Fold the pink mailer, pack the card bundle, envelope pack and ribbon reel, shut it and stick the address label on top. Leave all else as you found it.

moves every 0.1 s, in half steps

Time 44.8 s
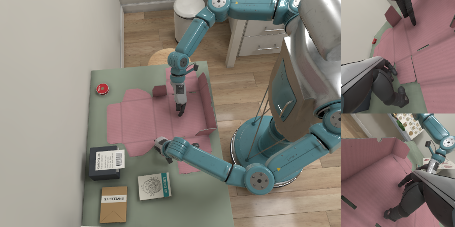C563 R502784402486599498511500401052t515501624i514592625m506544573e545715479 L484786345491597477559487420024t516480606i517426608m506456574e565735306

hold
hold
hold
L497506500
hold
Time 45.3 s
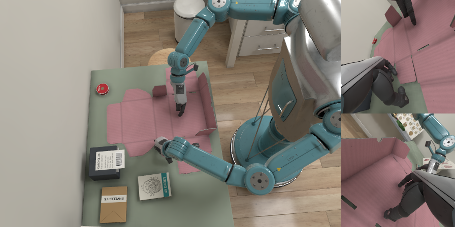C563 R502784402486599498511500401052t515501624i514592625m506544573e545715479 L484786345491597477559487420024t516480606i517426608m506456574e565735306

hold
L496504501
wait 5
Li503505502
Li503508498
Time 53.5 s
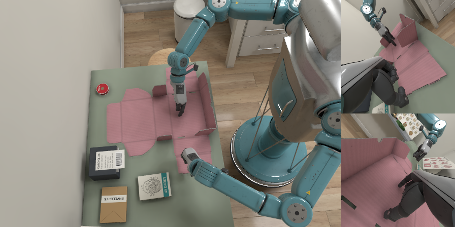C563 R501784402485599498510500401052t515500624i514591625m506544573e545715479 L510780332482598493532499405004t516480606i520467576m506456574e587733281

L529534490485528490500
L529534490485528490500
L526532490485528490500
L514522495490518493500
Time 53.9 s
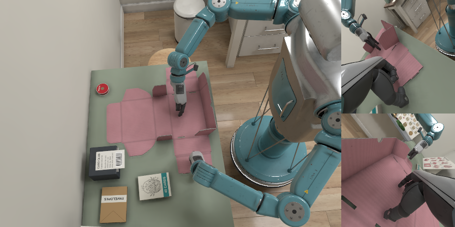C563 R501784402485599498510500401052t515500624i514591625m506544573e545715479 L517787329487598485512487402004t516480606i520467576m506456574e586734282

hold
hold
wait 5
L494508500
L493514498500502500500
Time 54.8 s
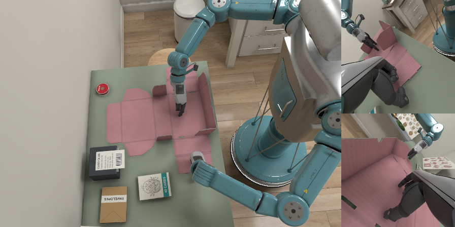C563 R501784402485599498510500401052t515500624i514591625m506544573e545715479 L517787329487598485511486402004t516480606i520467576m506456574e586734283

L493522504
L494522508
L495518515
L495510515
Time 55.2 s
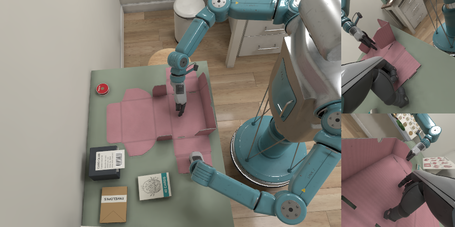C563 R501784402485599498511500401052t515500624i514591625m506544573e545715479 L516790331487598485510486401004t516480606i520467576m506456574e585736284

L497508514
L497508511
hold
hold
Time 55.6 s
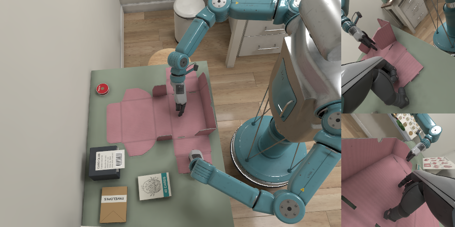C563 R502784402485599498511500401052t515500624i514591625m506544573e545715479 L516790332487598484511486402005t516481607i520467576m506456574e584736285

hold
L498506507516502499500t501489499i501481525
L500500506533502500500t501493499i498464531
L500498506540500501500t501495499
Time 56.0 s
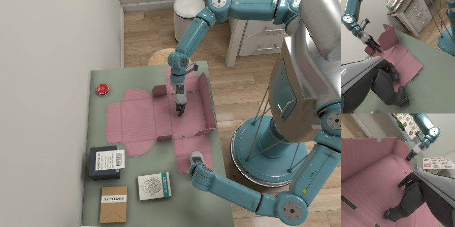C563 R501785402485599498511500401053t514499624i514591625m506544573e545715479 L516789332486599499510500401013t517479607i520445603m506456574e586737284

L497496508538500503500i496475510
L496492507538500503500t500498499i497488502
L497490506539500504500t499498499
L498488504539500504500e513516499
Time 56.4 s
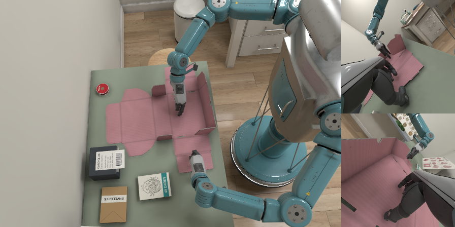C563 R501785402485599498511499401053t513499624i514590625m506544573e545715479 L516787333484596522510524403023t518479608i517427607m506456574e591741283

L498484504539502504500t498498498
L496482504538502503500
L497482506534500504500
L497480508524500502500t499498498
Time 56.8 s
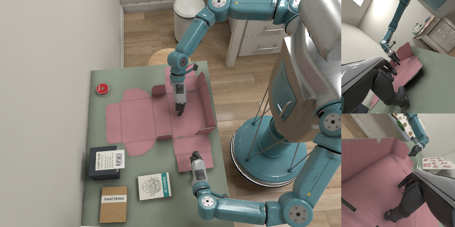C563 R501785402485599498511499401053t513499624i514590625m506544573e545715479 L516782333480585548509550414023t516480606i516426607m506456574e593744283

L495478513514502500500t499498498
L495476518507502499500
L494476522
L494476525503500500500t499499500
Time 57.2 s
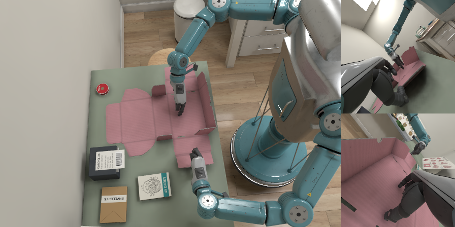C563 R501785402485599498511499401053t513499624i514590625m506544573e545715479 L516777336481583552509554416022t516479605i516426607m506456574e593744283

L493478531t499500500
L493482537t500501501
L493486539
L494492541504502499500
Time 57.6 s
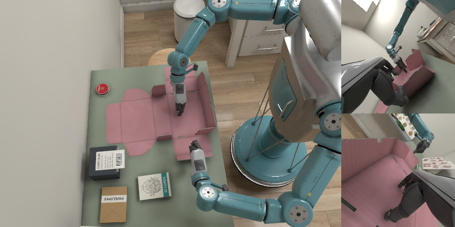C563 R501785402485599498511499401053t513499624i514590625m506544573e545715479 L515771342480583552509555417022t516478605i516426607m506456574e592743283

L494496541508502500500t500502502
L493500537511500500500e495512510
L495504535513500499500e495512510
L495516532506500500500t500505503
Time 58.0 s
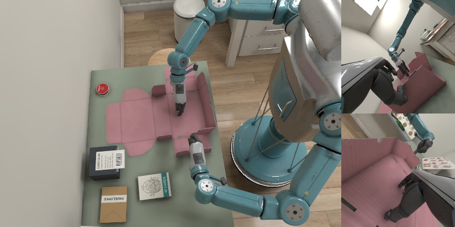C563 R501785402485599498511499401053t513499624i514590625m506544573e545715479 L514769348480579558508560420020t516477605i516426607m506456574e590745285

L495528527497500500500t500506503
L495518515
hold
L497504503t501500500
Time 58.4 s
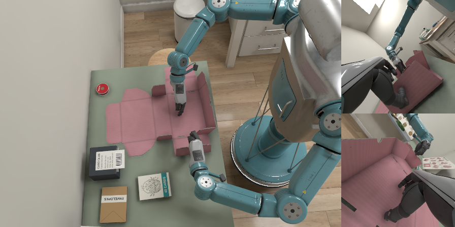C563 R501785402485599498511499401053t513499624i514590625m506544573e545715479 L514772352480580556508559419026t516482607i516426607m506456574e590746286

hold
Li500501500
L497506494499500499500t500499499i500505500
L498510489496500498500
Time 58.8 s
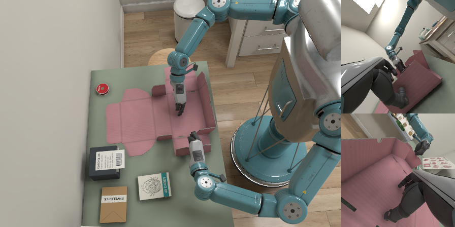C563 R501785402485599498511499401053t513499624i514590625m506544573e545715479 L514772351480580556508558419025t516482607i517428607m506456574e590746286

L498514483494500500500i501505500
L498514483494500500500i500505500
L498514483494500500500i500505500
L498514483493500498500i500505500
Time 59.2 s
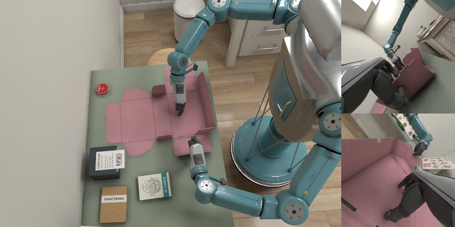C563 R501785402485599498511499401053t513499624i514590625m506544573e545715479 L514775348480583553508555417021t516482606i517434608m506456574e591745285

L498514480493500498500i500505500
L496514481493500498500i500505500
L498514483i500505500
L498514483494500500500i501505500
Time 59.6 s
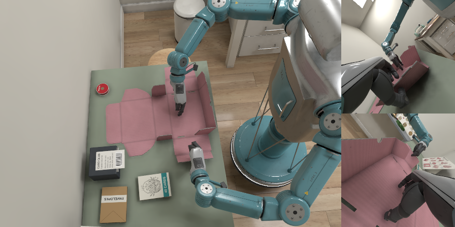C563 R501785402485599498511499401053t513499624i514590625m506544573e545715479 L515778343481585548509551414018t516482606i518440608m506457574e591745285

L499514482493500498500i501505500
L498512483493500498500i501505500
L498510489i500505500
L497506494i500505500
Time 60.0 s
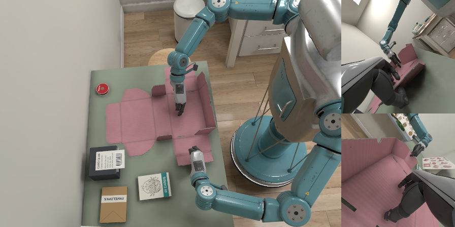C563 R501785402485599498511499401053t513499624i514590625m506544573e545715479 L515780340481587545509547412015t516481606i519446608m506457574e591744284

Lt500498500i500501499
Lt501493499i501504497m500500498
Lt501496500i501502500m500499500
Lt501495500i500502501m500500501
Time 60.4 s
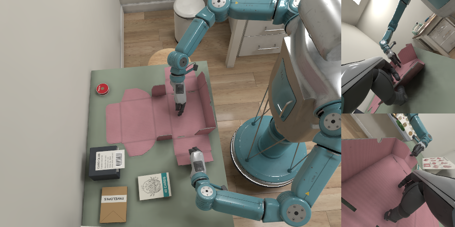C563 R501785402485599498511499401053t513499624i514590625m506544573e545715479 L515780340481587545509547412009t517477606i520449607m506456573e591744284

Lt501495500m500500501
hold
hold
Lt500497499i501505497m500500499
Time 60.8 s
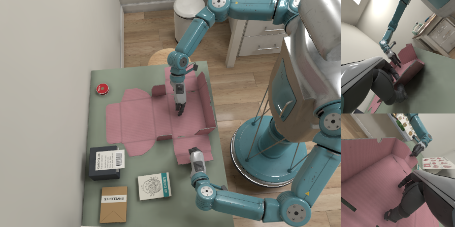C563 R501785402485599498511499401053t513499624i514590625m506544573e545715479 L515780340481587545509547412004t518472606i519449608m506457574e591744284

Lt500492497i502509494m500500497
Lt501489495i503511492m500500497
Lt501491496m500500497
L496498501497500500500t501489495i503512492m500500497
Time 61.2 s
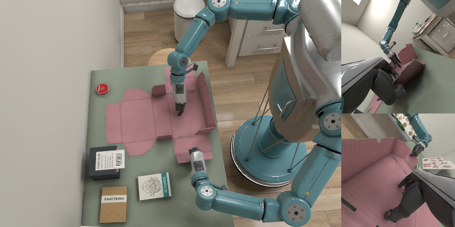C563 R501785402485599498511499401053t513499624i514590625m506544573e545715479 L515780340481587545509547412000t518466606i520451606m506456571e591744284

L494492503493498498500m500500497
L494478511484496498500m500500497
L492460524476496498500m500500497
L490448536469498496500
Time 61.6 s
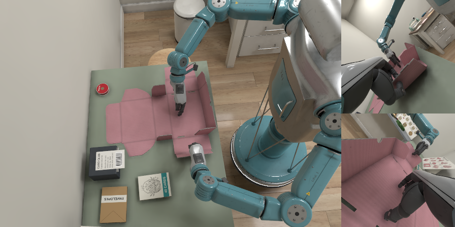C563 R501785402485599498511499401053t513499624i514590625m506544573e545715479 L515775343482592535511538408000t518466606i520452607m506456568e590740283

L488446549466500496500i503513490m500500497e454450507
L488452560463500496500
L489460570463500496500m500500497
L488470575463500496500
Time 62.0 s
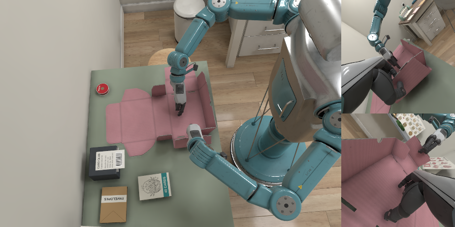C563 R501785402485599498511499401053t513499624i514590625m506544573e545715479 L513764355485599506511508401000t518466607i520452608m507455564e579730286

L488480577463500496500
L487492580466500496500
L487504580466500496500
L489512570469500496500
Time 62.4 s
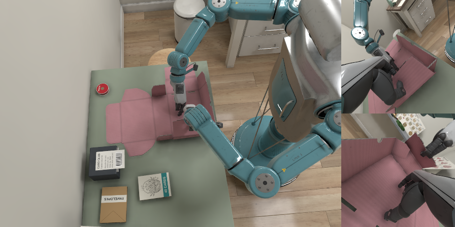C563 R501785402485599498511499401053t513499624i513590625m506544573e545715479 L512761368488598483512484402000t518466606i519450609m507455564e564724301

L490518559477500496500
L492518541486500497500
Lt501492496i504515487m500500499
L496504484508502500500
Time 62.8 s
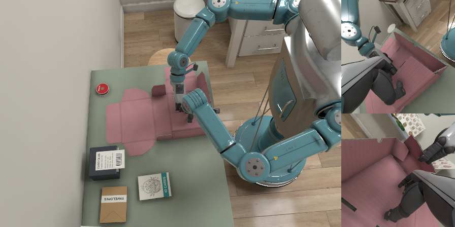C563 R501785403485599498510499401053t513499624i513590625m506544573e545715479 L511763376489595471512473405000t518466606i519450609m507455563e558721312

L502496446524502502500e536512430
L503496421535500503500
L504504417538500503500
L502512429534502501500
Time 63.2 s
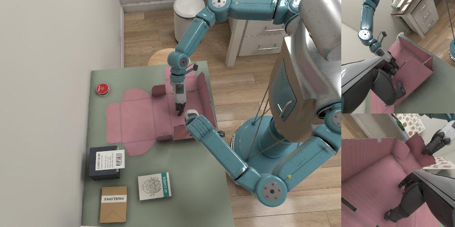C563 R501785402485599498510499401053t513499624i513590625m506544573e545715479 L512761362486599494512496401000t518466606i519451608m507455563e568725295

L500514450524502499500
L499512473514500500500
L496508490507500499500
L496506498t500492495i504514488
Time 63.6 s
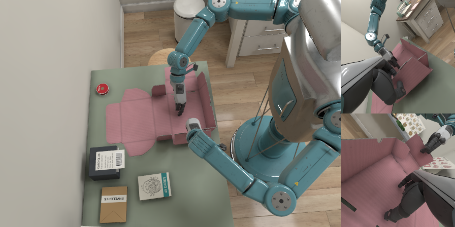C563 R501785402485599498511499401053t513499624i513590625m506544573e545715479 L513762357485599503512505401000t518466606i520451608m507455563e575728289

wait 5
Lt500496498i502508494
Lt500499500i500501500
Lt500501500i500499500
Lt500502500i500498501
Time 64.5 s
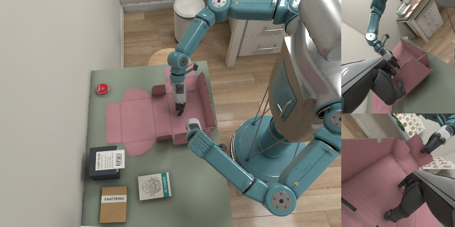C563 R501785402485599498511499401053t513499624i513590625m506544573e545715479 L513762357485599503512505401000t518466607i519451608m507455563e575728289

Lt500503501i500498500
Lt500504501i499498500
Lt499508501i498488500m500501505
Lt498512499i498484499m500501504
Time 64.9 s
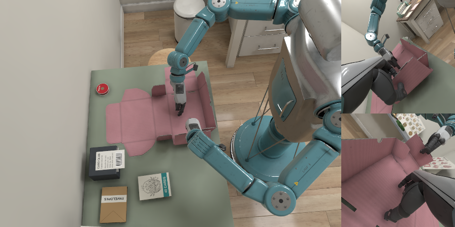C563 R501785402485599498511499401053t513499624i513590625m506544573e545715479 L513763357486599503512505401003t518470607i519448608m507455563e575728289

Lt498515501i498480499m500501508
Lt498511501m500500506
Li499492500m500500506
Lm500500504
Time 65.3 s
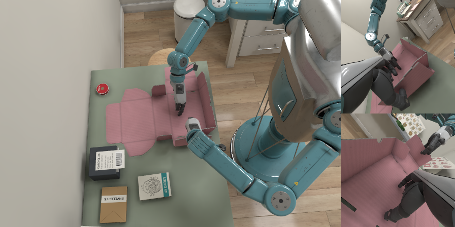C563 R501785402485599498511499401053t513499624i513590625m506544573e545715479 L513763357486599503512505401028t516485608i517428607m507456571e575729289

hold
hold
hold
L497498497
L497488494
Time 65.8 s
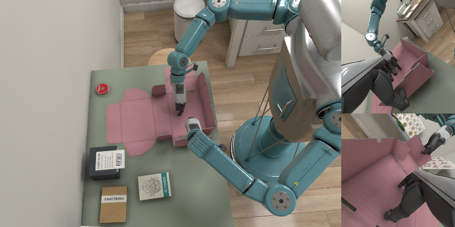C563 R501785402485599498511499401053t513499624i513590625m506544573e545715479 L513762357486599503512505401030t516486608i516426608m507456574e575728289

L496474493t500499499
L497458494t500498498
L497442494t500497498
R503524503 L474450502494500500500t501496499
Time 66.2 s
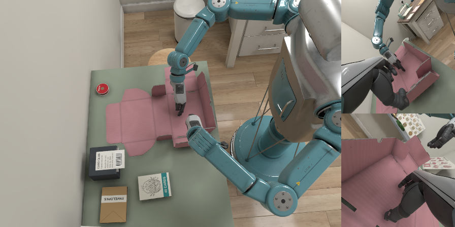C563 R501785402485599498511499401053t513499624i513590625m506544573e545715479 L513751356485599503512505401027t516483607i516426608m507456574e574725289

R503512503 L436480511487500501500t501496499
R503502503 L409504517482502501500t501497500
R504492502 L402510518482500501500e438466586
R503484492 L407522518483500502500
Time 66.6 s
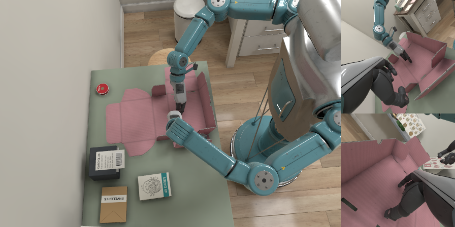C563 R502783403486599499511500401050t514502624i515591625m506544573e545715480 L494752358486599491512493401024t517480606i516426608m507456574e562719303

R498484474t501500500i501501500m500500502 L420542517484500504500
R497492470500498500500t501499500e491492473 L437568515489500502500
R498498483i500501500m500500501 L459586511
L480576508
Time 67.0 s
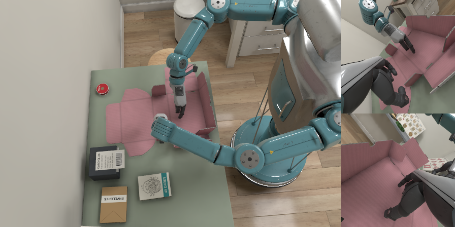C563 R501782398486599498512500401051t515502624i515592625m506544574e544713476 L482766361485598485511486402024t517480607i516426608m507456574e555719319

L493538504
hold
L500502500
hold
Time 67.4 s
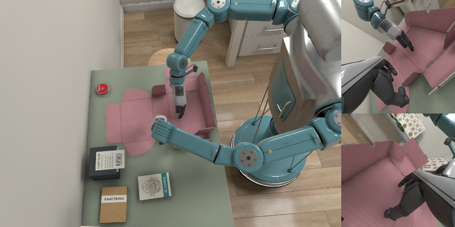C563 R501782398486599498512500401051t515502624i515592625m506544574e544713476 L482769361485598485511486402024t517480607i516426608m507456574e555721321

hold
R500500500
L503500500
R501498501
hold
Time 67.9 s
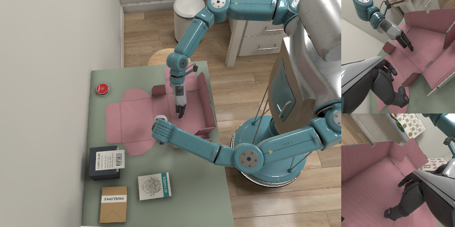C563 R501781399486599498512500401051t515502624i515592625m506544574e544713476 L482768361484598485512486402024t517480607i516426608m507456574e555721320

L500500500
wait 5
R499502501t500496500i500504500 L499518501t500496500i501505500
R497502503t500490500i500508500 L498534504
Rt500489499i500510499 L498540504t500497500
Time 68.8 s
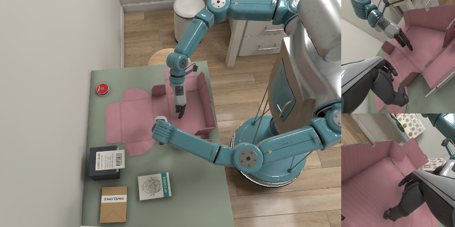C563 R501781399486599498512500401057t515498625i515596625m506544574e544713476 L482772362484598485512487402020t517478607i517430608m507456574e555723321

Rt500492499i500508499 L499536501t500497500i500505500
L500530500i500505500
L501524499t500498500i500505500
Lt501497500i501505500
